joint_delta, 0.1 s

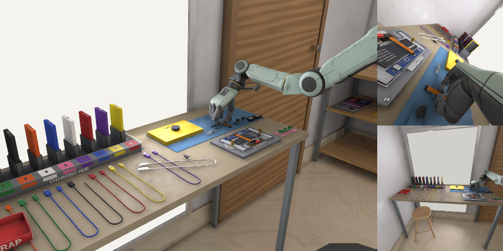R joints 48 40 53 39 -89 -84, 595 -380 806, 3 2 -100, 80 59 4, 0, tips 22 42 128, 25 68 130, 8 52 86, -13 49 77. Torso joints 619. Base. Camera 767 991 1388, -2 -92 -39, -100 1 1

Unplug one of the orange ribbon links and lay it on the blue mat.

R500500499500500500506t500496501i499506500m500500502r500500502 B500500500
